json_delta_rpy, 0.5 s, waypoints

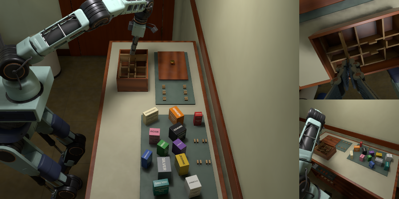R 462 410 133, -23 0 -97, -2 -100 0, 4. Base. Camera 528 -906 1077, 1 71 -71, 100 -1 1

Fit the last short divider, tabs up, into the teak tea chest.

{"arm": {"position": {"x": -0.2, "y": 0.3, "z": -6.4}, "rotation": {"roll": 0.0, "pitch": -0.3, "yaw": 0.0}, "grip": 0.00}, "base": {"forward": -0.2, "left": 0.1, "turn_left": 0.0}}
